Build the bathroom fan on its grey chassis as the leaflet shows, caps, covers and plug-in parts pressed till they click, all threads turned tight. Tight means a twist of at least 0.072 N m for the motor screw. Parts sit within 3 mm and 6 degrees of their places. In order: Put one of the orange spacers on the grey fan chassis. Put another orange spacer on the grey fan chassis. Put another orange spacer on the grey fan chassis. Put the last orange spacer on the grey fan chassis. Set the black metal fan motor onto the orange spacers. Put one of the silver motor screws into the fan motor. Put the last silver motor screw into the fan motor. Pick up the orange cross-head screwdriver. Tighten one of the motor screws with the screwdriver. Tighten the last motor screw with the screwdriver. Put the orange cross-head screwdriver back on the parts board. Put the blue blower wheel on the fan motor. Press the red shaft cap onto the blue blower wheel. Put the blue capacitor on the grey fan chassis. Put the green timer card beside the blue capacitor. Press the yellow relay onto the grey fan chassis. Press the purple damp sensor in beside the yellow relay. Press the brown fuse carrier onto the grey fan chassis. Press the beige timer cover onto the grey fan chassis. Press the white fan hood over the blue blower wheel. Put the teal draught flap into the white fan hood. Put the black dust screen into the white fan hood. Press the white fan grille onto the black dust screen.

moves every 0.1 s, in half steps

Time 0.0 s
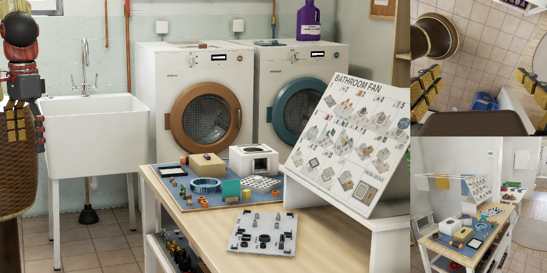C514 R394590593500600501562501422132e354446654

R499496502
B502497500
R497498501 B506488500
B511476500
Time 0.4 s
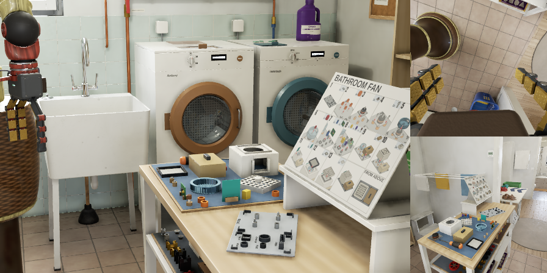C514 R396590592500600500562500422132e356446653

B516464500
B520455500
B524447500
B527442500
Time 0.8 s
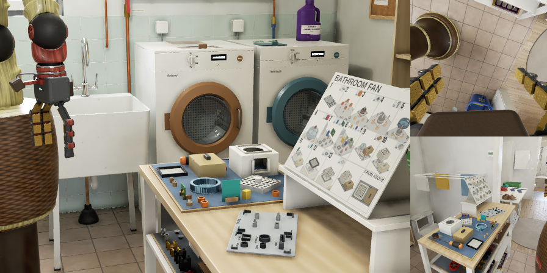C514 R416590581500600501562501422132e373446644

B528440500
B527442500
B525445500
B522452500
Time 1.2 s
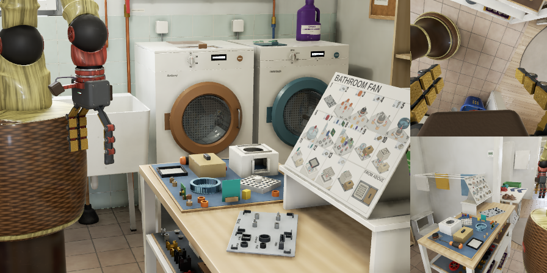C514 R440590570499600501562501422132e397446632

B518460500
B513471500
B508483500
hold
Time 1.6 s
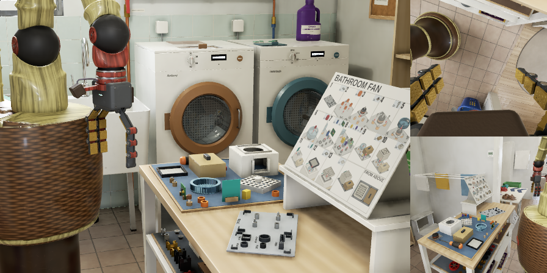C514 R450590565499600501562501422132e409446626

hold
hold
hold
hold
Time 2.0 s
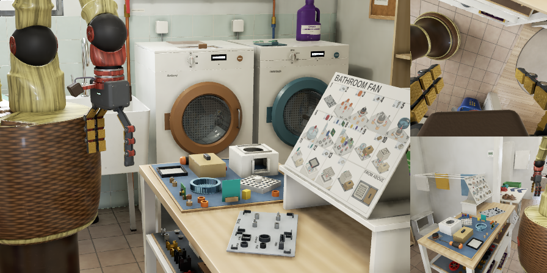C514 R449590565500600500562501422132e409446626

hold
hold
hold
hold
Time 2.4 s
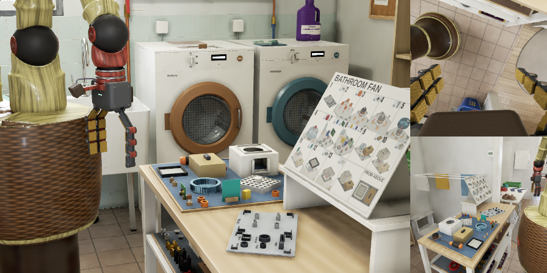C514 R449590565499600501562501422132e410446626

hold
R508504517500506500500
R519510535500514500460
R527518555500526500460
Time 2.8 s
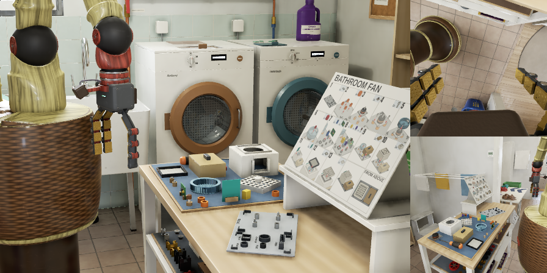C514 R452592569499600501557501418132e411446627

R534520565500534500460
R537524571500538500500
R537522571501538498500
R536524570501540498460
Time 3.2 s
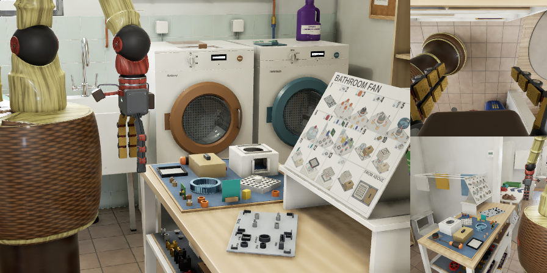C514 R460597584499600500532500405116e415447631

R536524570501540498460
R536524568501538498460
R536524570501538498460
R535524572501540498460
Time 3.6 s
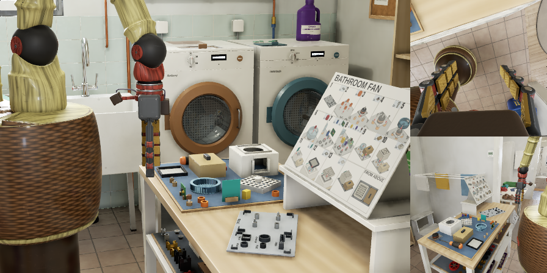C514 R468603598499600499503499400079e421448636

R536522570502540496460
R536522570504540497460
R534524569503538499466
R535524567501538498500
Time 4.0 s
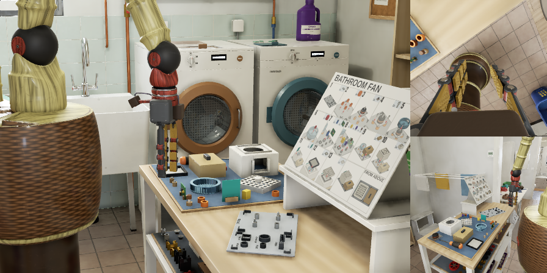C514 R476609612499600500475500403043e428451641

R536522568501540498500
R536522568501540498500
R536524570503540499500
R536524570503540499500
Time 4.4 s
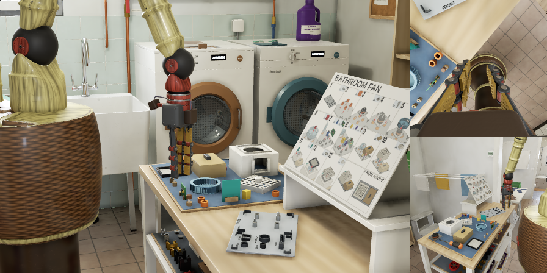C514 R484614627499600500448499415031e435454647

R536524570501540498500
R536526570501540498500
R536528570502540496500
R536534568502540496500
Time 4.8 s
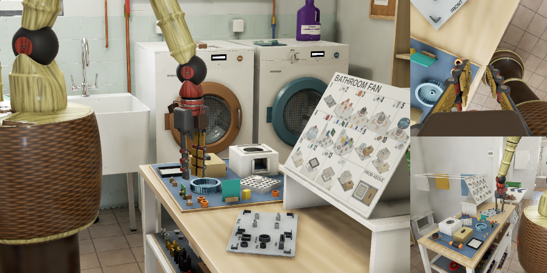C514 R492620641500600499425499434031e443459653

R535542567503538499500
R531556561503532499500
R525566550501526498500
R514560531501516498500
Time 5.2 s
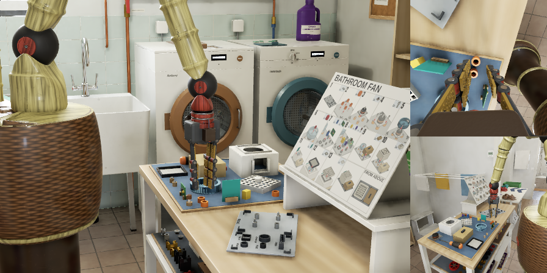C514 R499633653499600499413499452031e453468660

R505546513
R498522504
hold
R498496499
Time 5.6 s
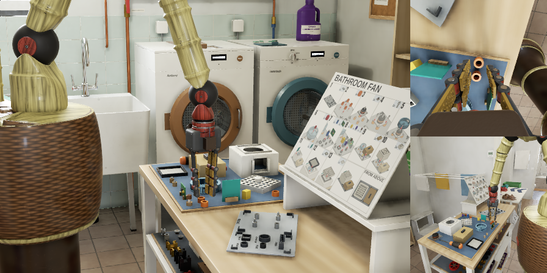C514 R499638654500600500412500452031e457473660

hold
hold
hold
R497496501
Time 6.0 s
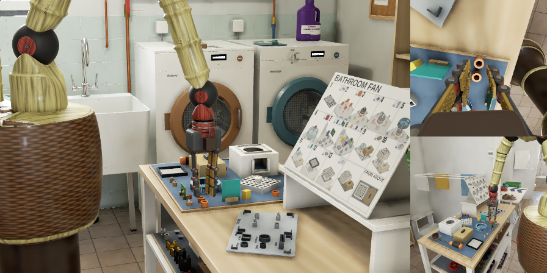C514 R499638654500600500412500452031e457473660

R496494500
hold
hold
R497496501
hold
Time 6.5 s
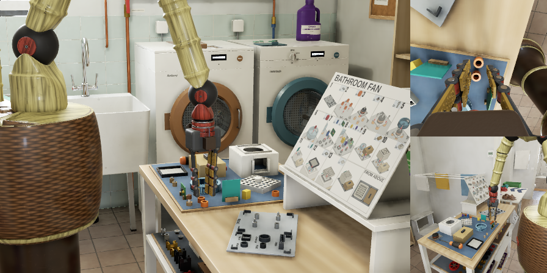C514 R499637654500600500412500452031e457473660

R499500497
R502508492
R504516491
R503522495
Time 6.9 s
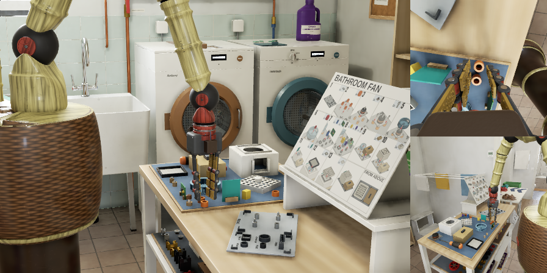C514 R500640652500600500412500452031e458475659

R499522497
R498518499
R497510501
hold
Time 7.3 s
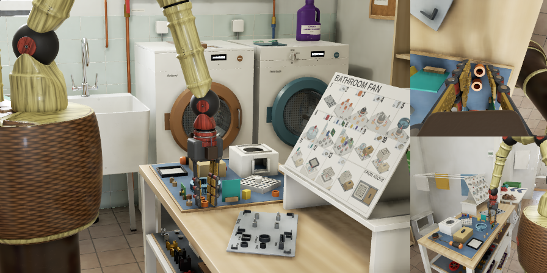C514 R500644652500600500412500452031e461478658

R496498500
hold
R496498500500500500479
hold
hold
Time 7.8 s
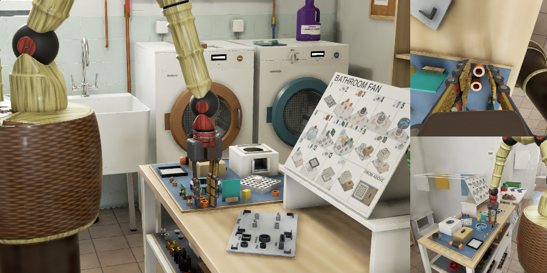C514 R500644652500600500412500452031e461478658

hold
hold
R496496498
hold
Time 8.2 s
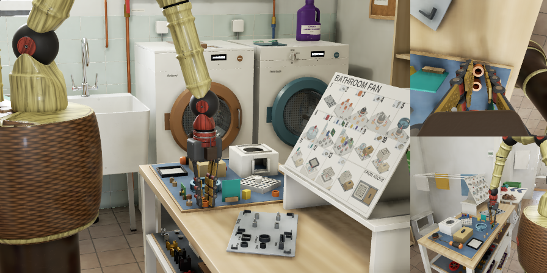C514 R500644652500600500412500452020e461478658

hold
R497496501
hold
hold
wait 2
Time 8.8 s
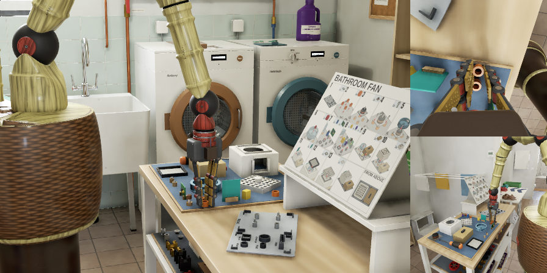C514 R500644652500600500412500452019e461478658

R504482495
R515468487
R540460468501504498500
R561466447500506500500
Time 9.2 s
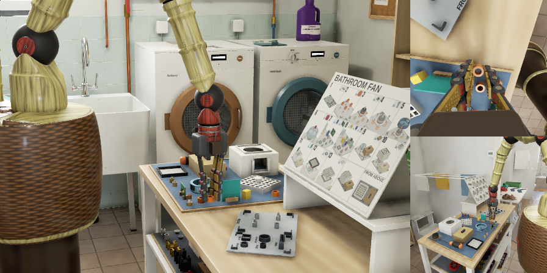C514 R505639647500600500411500454019e459476657

R580472434500508500500
R586478430500510500500
R586480430498510499500
R584482429498510499500
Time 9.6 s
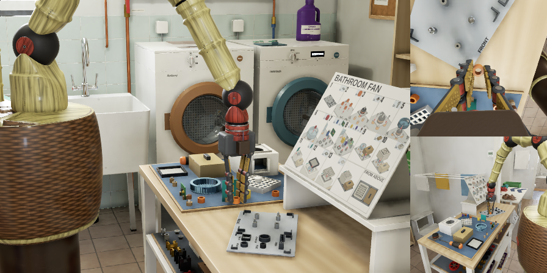C514 R524635633499600500408499460019e464480649

R584484431499510497500
R585486432499510497500
R582492435499510497500
R573500439498508499500
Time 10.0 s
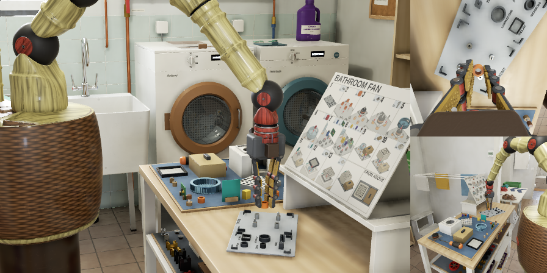C514 R542633618499600501406499467019e470489642

R548512459
R525516479499502497500
R505510494
hold
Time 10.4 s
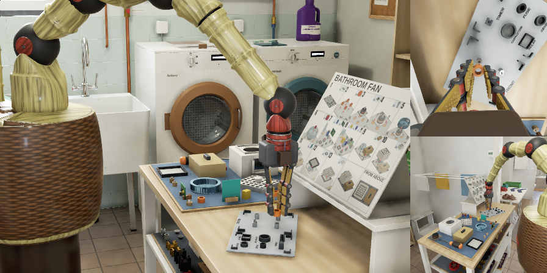C514 R547636614500600500405500468019e473496639

R496496500
hold
hold
R498498499
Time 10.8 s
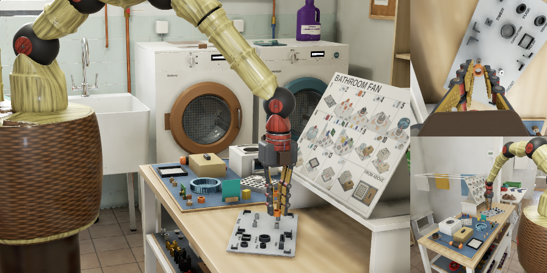C514 R547637614500600500405500468019e473496639

R497500496
R498500495
R498500495
R498498495
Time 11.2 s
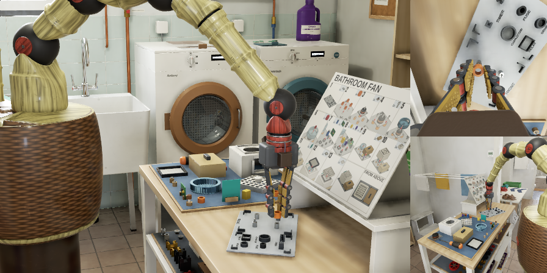C514 R547637613500600500405500468019e474497638

R497498496
R499500497
R498502499
R497504501
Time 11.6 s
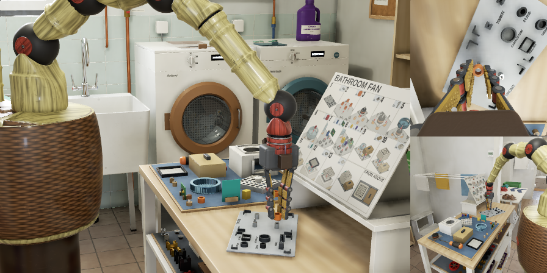C514 R548639612500600500405500468019e474498638

R497506501
R497508501
R496508500
R496508500
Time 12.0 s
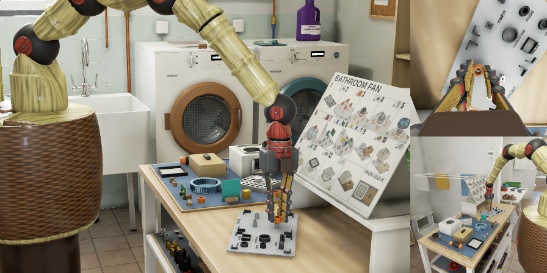C514 R547641612500600500405500468019e474500638

R496508500
R497508501
R497496501
hold
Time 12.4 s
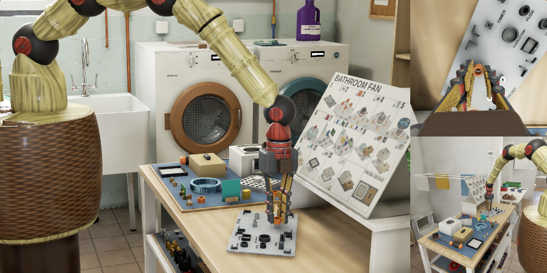C514 R547641612500600500405500468019e475501638

hold
hold
hold
hold
hold
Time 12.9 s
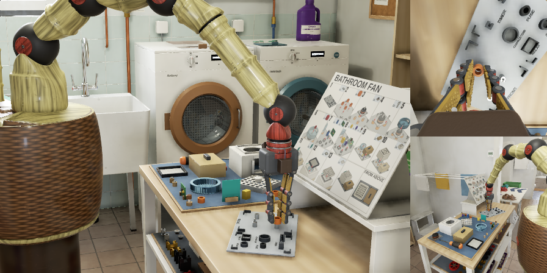C514 R547641612500600500405500468019e475500638

R498498499
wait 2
R498500499
hold
R498500499
hold
R497502501
R497504501
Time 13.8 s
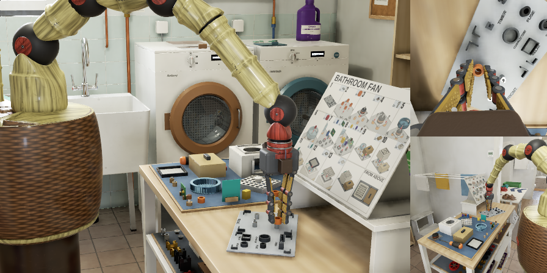C514 R548641612500600500405500468019e475501638

R497508501
R497512501
R497496501
hold
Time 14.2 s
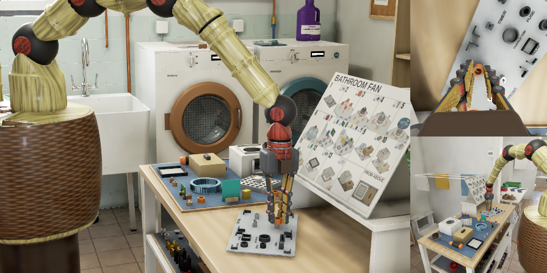C514 R548641612500600500405500468019e475501638

hold
hold
hold
hold
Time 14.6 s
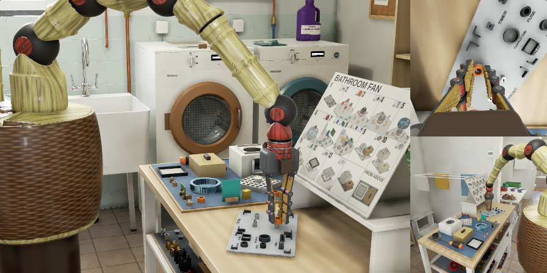C514 R548641612500600500405500468019e475500638

R496498500
R497500501
R497502501
R497504501
hold
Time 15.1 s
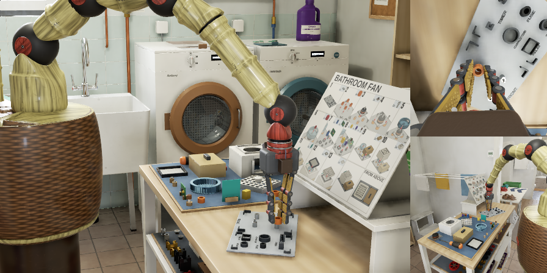C514 R548641612500600500405500468019e475501638

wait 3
R498502499
R496502498
R494502499
R495502502
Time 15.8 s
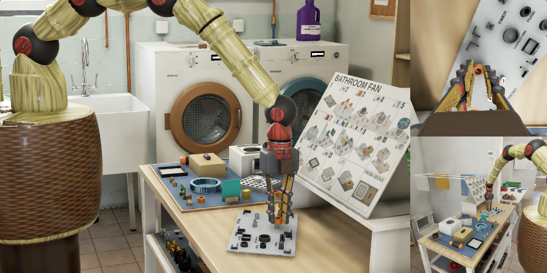C514 R548641612500600500405500468019e475501638

R494502504
hold
R494504504
R496504505
hold
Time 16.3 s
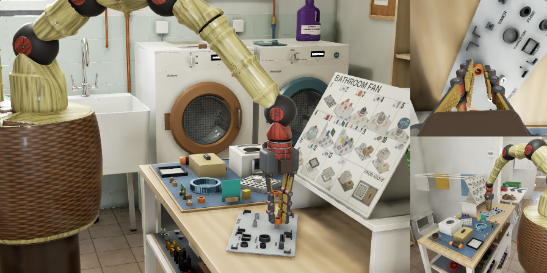C514 R548641612500600500405500468019e475501638

R497504505
R498504504
R497504501
R496504498
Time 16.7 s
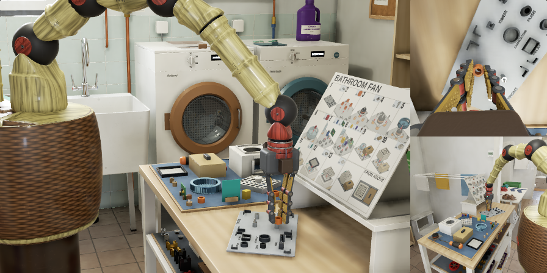C514 R548641612500600500405500468019e475501638

R497504496
R495502496
R494502495
R492502494
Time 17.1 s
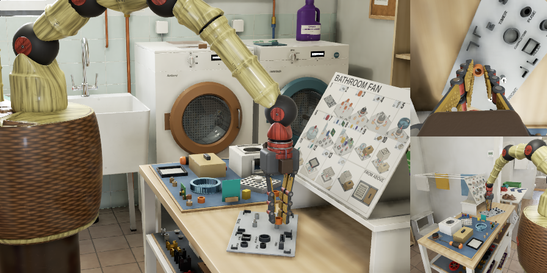C514 R548641612500600500405500468019e475501638

R491504496
R491504500
R489502504
R488504506
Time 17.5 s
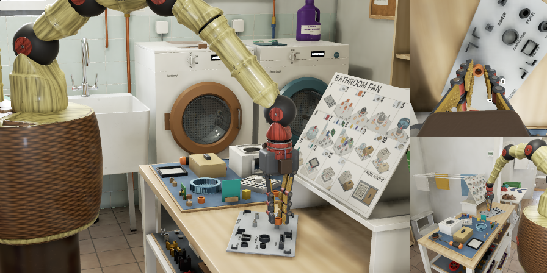C514 R548641611500600500405500468019e475500637

R489504508
R494504508
R496504509
hold
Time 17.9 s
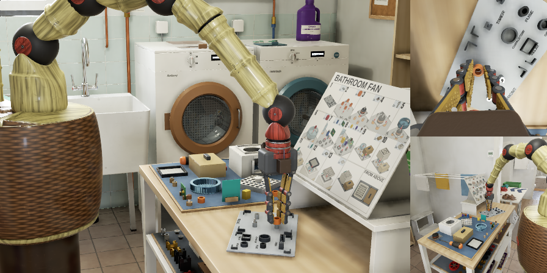C514 R547641612500600500405500468019e475500638

R500504509
R501504507
R504504506
hold
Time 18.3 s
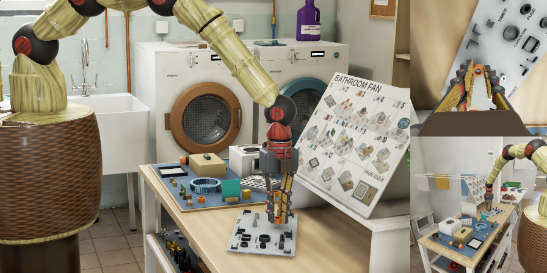C514 R548641613500600500405500468019e475501638

R501504498
R500504496
R501504494
R499502493
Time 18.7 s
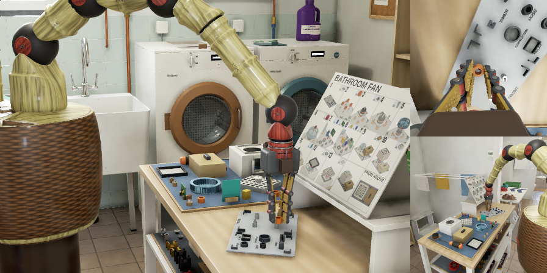C514 R548641612500600500405500468019e475501638

R497502492
R494504493
R494502495
R490502498
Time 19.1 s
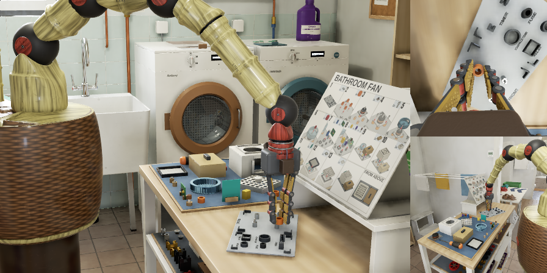C514 R549641611500600501405500468019e475501637

R489502499
R488502501
R488504503
R489504504
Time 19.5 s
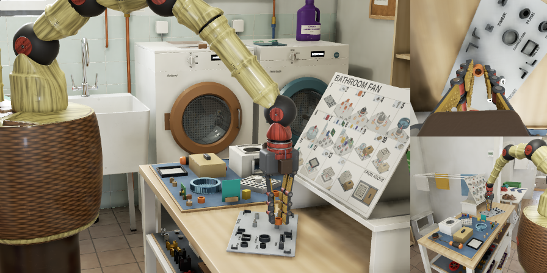C514 R548641611500600500405501468019e475500637

R490504506
R490504506
R492504507
R497504507
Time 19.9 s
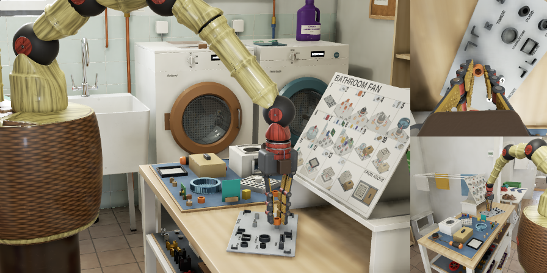C514 R547642612500600500405500468019e475500638

R495500502
R495500502
R496500500500500500500
R496502500
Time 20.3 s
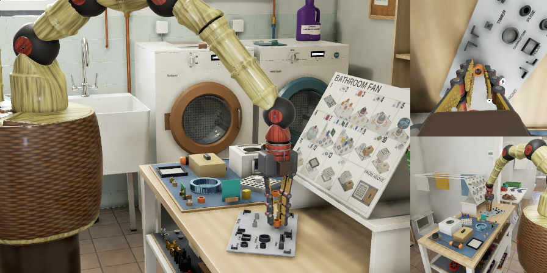C514 R547643612500600500405500468019e475501638

R496504500
R497504501498500499500
R497504501
R497502501
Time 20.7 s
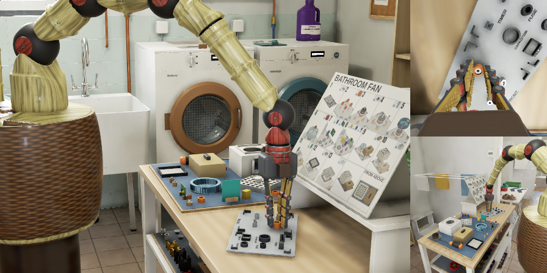C514 R547644612500600499405500468019e475502638

R497502501
R497504501
R498506499
R498508499
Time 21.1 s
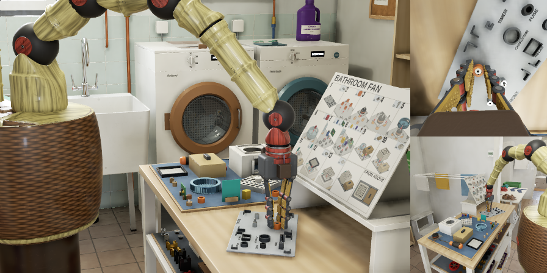C514 R547645612500600499405500468019e475503638

hold
R496508500500500500500
R496508500502500501500
R496506500
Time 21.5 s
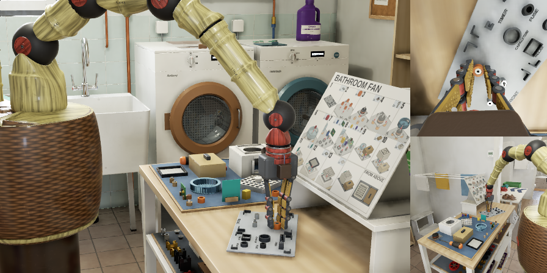C514 R547645612500600500405500468019e476503637

hold
R497496501
hold
hold
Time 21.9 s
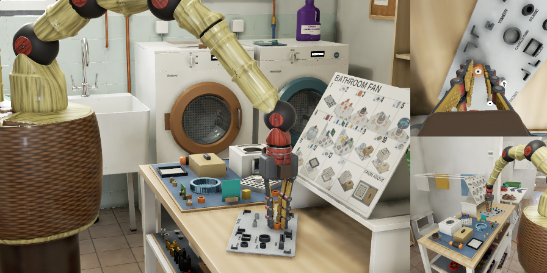C514 R547645612500600500405500468019e476503637

hold
hold
R497496501500500500511
hold
R497494501
